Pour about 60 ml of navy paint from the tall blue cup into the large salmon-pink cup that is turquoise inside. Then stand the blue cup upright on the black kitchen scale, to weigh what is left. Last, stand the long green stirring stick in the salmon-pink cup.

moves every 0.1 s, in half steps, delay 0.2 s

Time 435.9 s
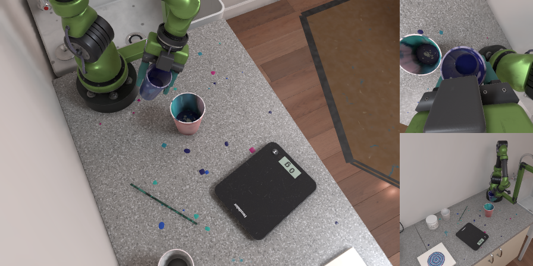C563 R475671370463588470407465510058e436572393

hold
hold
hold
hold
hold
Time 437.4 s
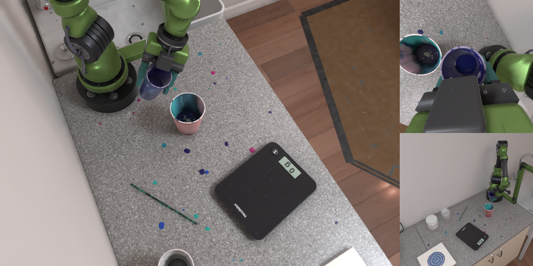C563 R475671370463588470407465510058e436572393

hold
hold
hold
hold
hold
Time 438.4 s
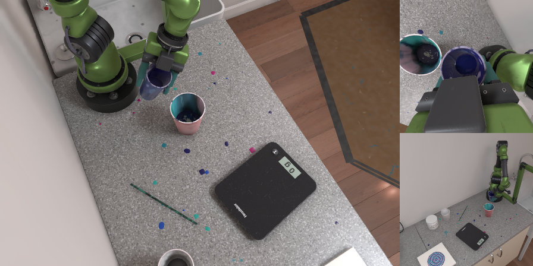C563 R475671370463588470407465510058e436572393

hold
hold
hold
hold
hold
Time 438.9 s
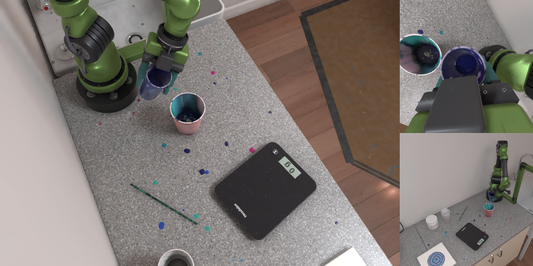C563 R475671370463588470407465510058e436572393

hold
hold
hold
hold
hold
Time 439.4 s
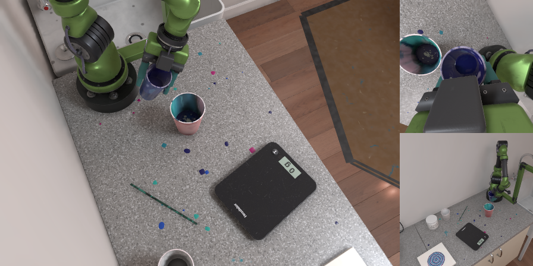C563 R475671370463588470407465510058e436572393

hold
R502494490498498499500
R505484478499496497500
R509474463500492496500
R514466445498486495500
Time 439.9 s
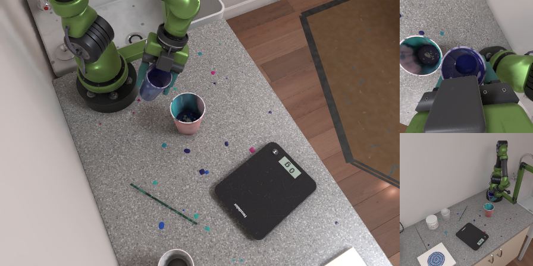C563 R475671368464588469407465509058e436572393

R521462429496482494500
R528462418495480491500
R537468413495476491500
R544476412496474490500
R552484413496472490500
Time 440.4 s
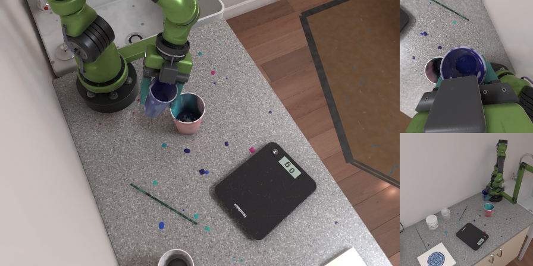C563 R481662351475589463404471496058e431572395

R557490416497472488500
R566498421497472488500
R573504429499472487500
R580512438499470487500
R584518444499470487500
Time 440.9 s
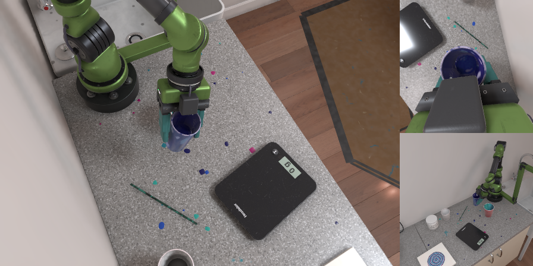C563 R496659329494590456406480473058e439571390

R588524450499472487500
R591528458501474487500
R591534469503474488500
R593540476503476488500
R590546482502478490500
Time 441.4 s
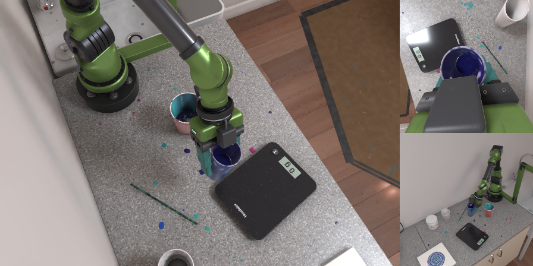C563 R519665315515590458414491449058e453573379

R585552488502478490500
R574554494502482490500
R560554497503486493500
R543550501502490496500
R526544500501494498500
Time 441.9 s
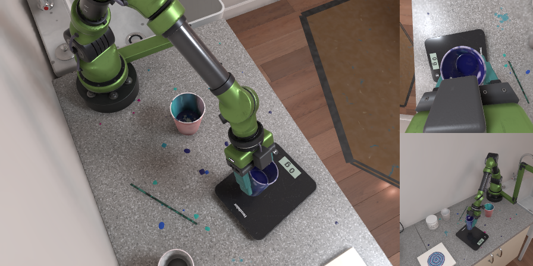C563 R540678311529589464425498434058e468580366

R514532502
R506522502501500498500
R501512503
R499506502
R500502500
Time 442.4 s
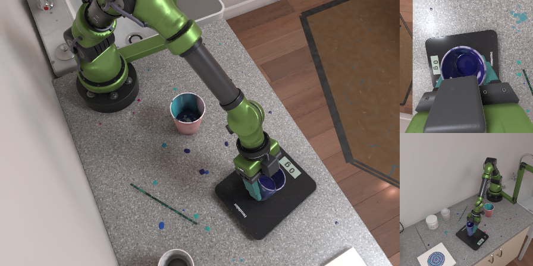C563 R545687311532588466427500431058e475586362

hold
hold
hold
hold
hold
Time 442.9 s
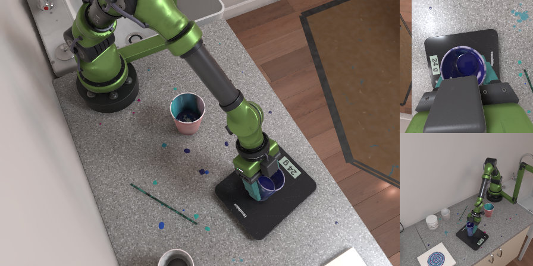C563 R545687311532588466427500431058e476586361

hold
hold
hold
hold
hold
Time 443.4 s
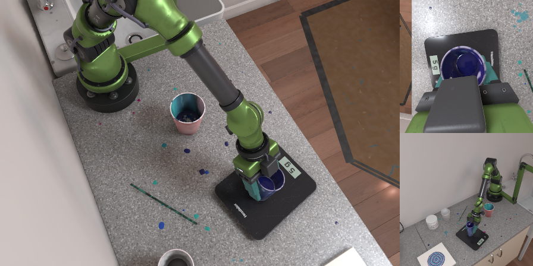C563 R545687311532588466427500432058e476586361

hold
R500500500500500500490
R500502500500500500528
hold
hold
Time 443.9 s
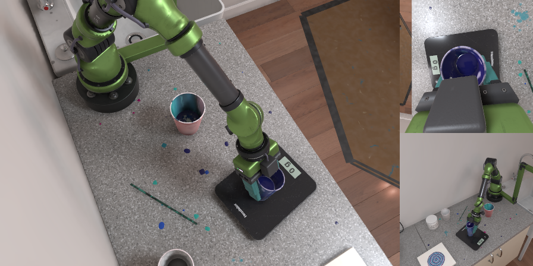C563 R545687311532588466427500431058e476586361

hold
hold
hold
R500500500
hold
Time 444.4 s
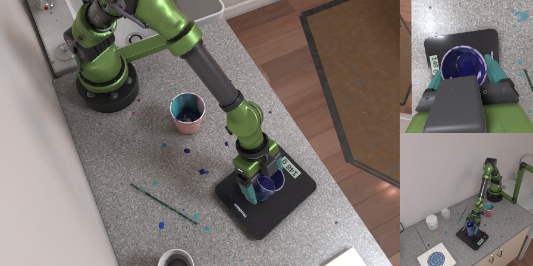C563 R545687311532588466427500432086e476586361

hold
hold
R497492503
R493482506
R488468512
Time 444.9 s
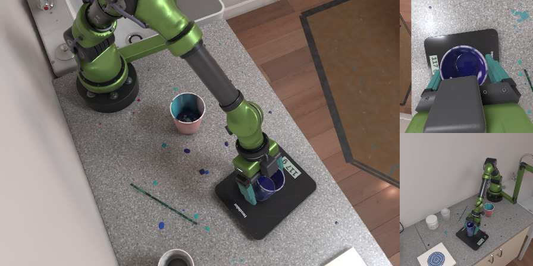C563 R545687311532588466427500431086e476586361

R483454519
R476438527
R467430527500498500500
R451438523502496501500
R438456517503494503500
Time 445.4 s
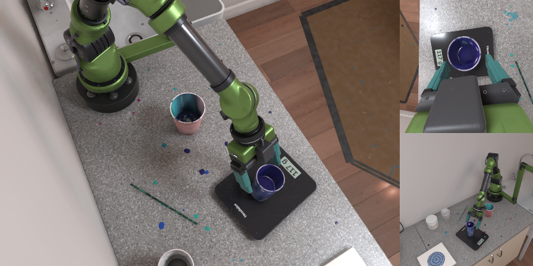C563 R540675316532588466427500431086e468580366

R423484509505492504500
R409510501505490504460
R399524492504488506460
R395530491506488507460
R394532490506486507500
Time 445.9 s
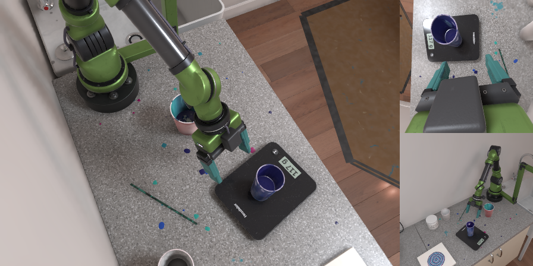C563 R520669318532590471432500426086e452574375

R394532490505486509500
R394532490503486508472
R394534490504486506500
R394534488504486506500
R400536490505486509500
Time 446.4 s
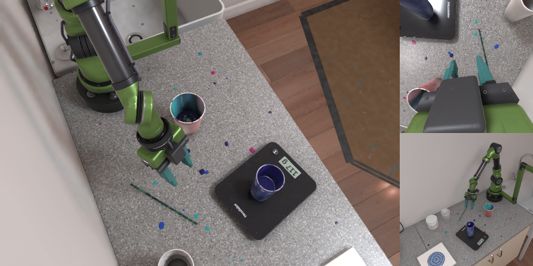C563 R491678315530593478442500419046e445572378

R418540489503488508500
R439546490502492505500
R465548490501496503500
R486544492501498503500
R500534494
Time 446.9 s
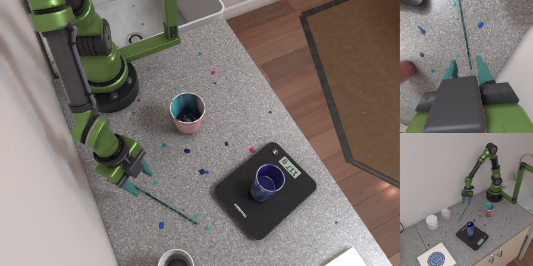C563 R470689312528595484450500414045e442574370

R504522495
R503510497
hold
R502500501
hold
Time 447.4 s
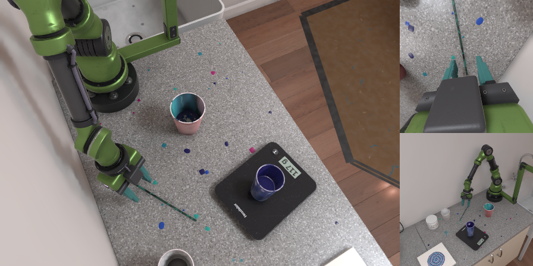C563 R470695311527595485450500413045e442576362

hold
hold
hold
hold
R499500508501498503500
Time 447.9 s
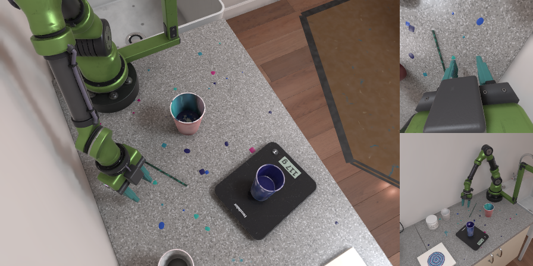C563 R470695311527595485450500413045e442576362

R497502516502500505500
R496502531505500509500
R492500544508500512500
R491500557508500516500
R489502563510500517500
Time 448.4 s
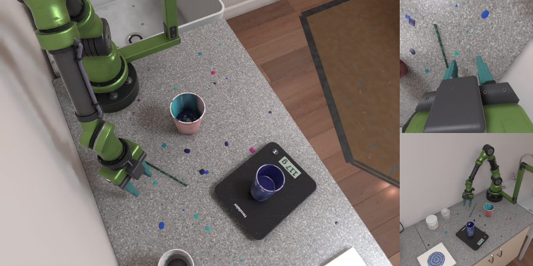C563 R469695316522597487451500413045e443575364

R490502559510500517500
R492502551509500515500
R493502536506500511500
R497500523504500506500
R500500511503500503500
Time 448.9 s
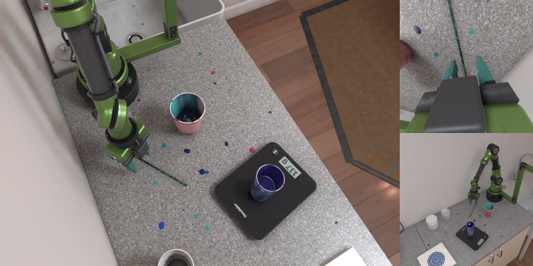C563 R467696331508600495451500413045e446573372

hold
hold
hold
R500504500500500500481
R502510501
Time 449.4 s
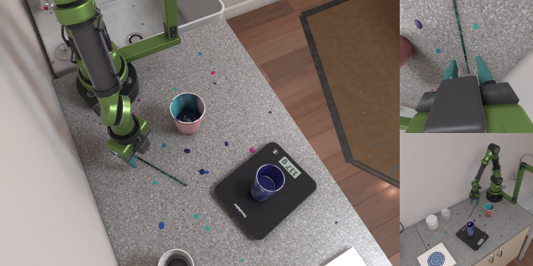C563 R466696333506600497451500413045e446573374

R503520503
R505524504501500503500
R503524503
R502520501
R500514500
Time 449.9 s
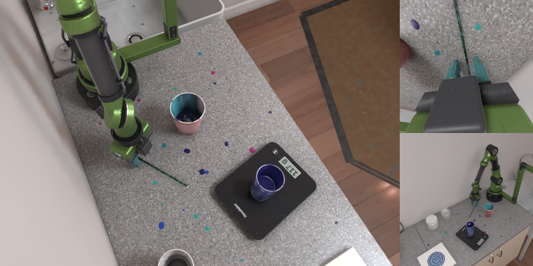C563 R467700333504600497451500413027e448574370

R501508498
hold
hold
R500500500500502500480
hold
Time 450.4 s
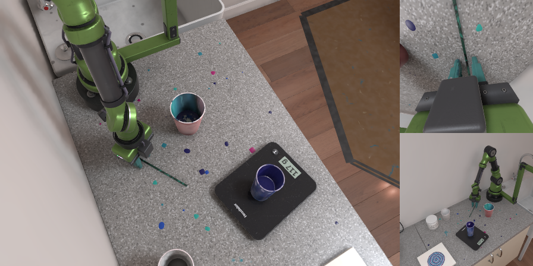C563 R467703333504600497450500413026e450575366

hold
hold
hold
hold
R500498500
